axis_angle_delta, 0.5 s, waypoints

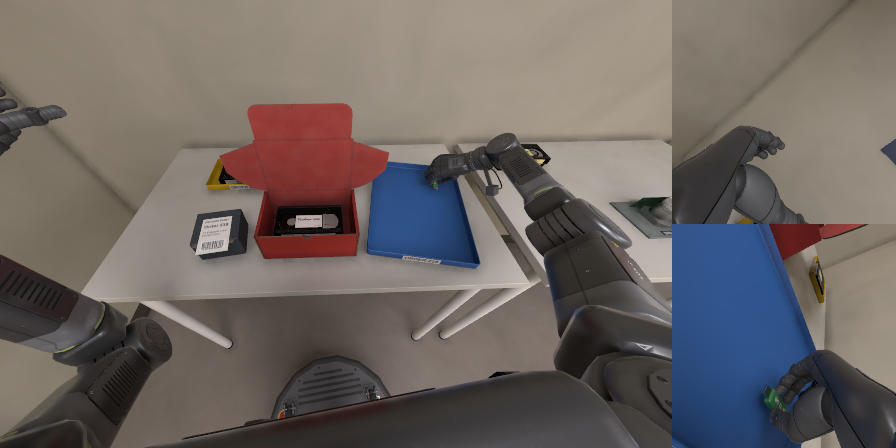R 634 -454 33, 46 -13 -88, 25 97 0, 14, tips 15 32 124, 21 62 126, 4 59 125, -12 54 122, -28 56 109. L 468 366 410, 88 -47 -2, -47 -88 -4, 96, tips 15 9 124, 21 -101 125, 4 -102 125, -12 -103 122, -28 -102 104. Base. Head -9 49. Camera 83 -12 549, 62 -10 -78, -15 -99 0

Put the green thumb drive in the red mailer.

right position: -9.0 2.7 6.1; rotation: 0.41 0.27 -0.87 0.5; gripper: 0.0; thumb: 0.1 1.1 -0.3; index: -0.1 -0.7 -0.2; middle: -0.1 -0.4 -0.1; ring: 0.0 0.0 0.0; little: 0.0 0.0 0.0
left position: 0.6 -7.3 -8.1; rotation: 0.05 0.20 -0.98 11.2; gripper: 7.7; thumb: 0.0 -1.0 0.0; index: 0.0 1.1 0.0; middle: 0.0 0.9 0.0; ring: 0.0 0.9 0.0; little: 0.0 0.4 0.2
base: 0.0 0.0 0.0
